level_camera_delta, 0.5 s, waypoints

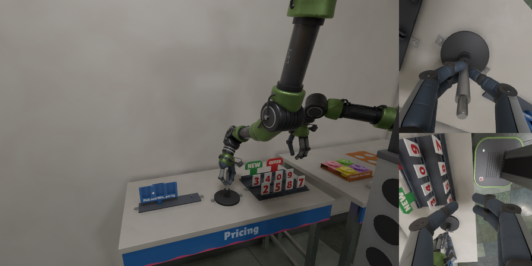R 418 343 824, 0 100 0, 26 0 -97, 23, tips 0 -21 145, 12 19 147, -12 19 147. L 121 502 877, 2 100 0, -72 1 -70, 4, tips 0 12 144, 12 -7 146, -12 -11 146. Base. Camera 1337, -1 27 96, 100 3 0

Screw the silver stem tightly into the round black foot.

R499500500500500500501t500500500i500500500m500500500 L498500504502650500496t500490496i500508497m500508497 B500500500
